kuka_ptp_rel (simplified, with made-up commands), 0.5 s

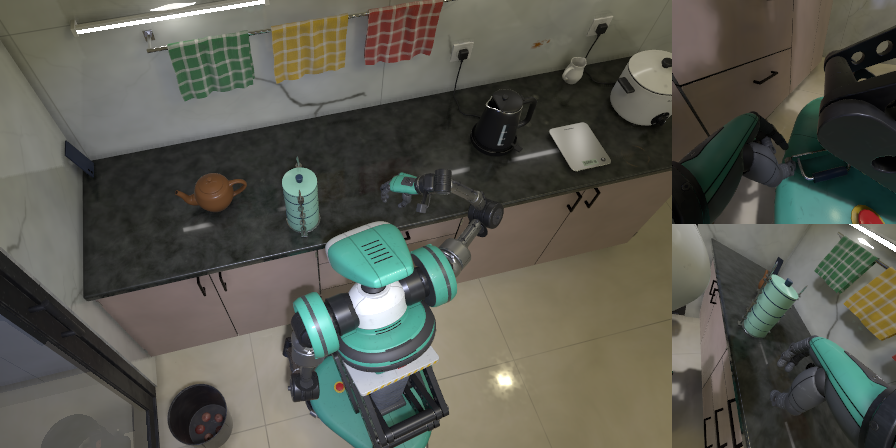R joints 103 66 -15 130 110 -100 30, 370 -186 1059, 13 11 -99, 77 62 17, 36, tips 15 21 124, 24 72 125, 6 72 125, -10 40 66, -21 39 59. L joints -1 15 -9 74 78 -65 -77, 216 102 322, -46 -41 -79, -56 82 -10, 9, tips 15 -30 124, 15 -64 125, 6 -43 74, -9 -40 66, -22 -40 60. Torso joints 77. Base. Camera -447 374 2518, 48 -21 -85, -41 -91 -1

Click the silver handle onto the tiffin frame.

R: GRIP(36.6)
L: PTP_REL {A1 -0.20, A2 -2.12, A3 -1.33, A4 -2.10, A5 -0.91, A6 2.33, A7 -1.61}
L: GRIP(9.7)
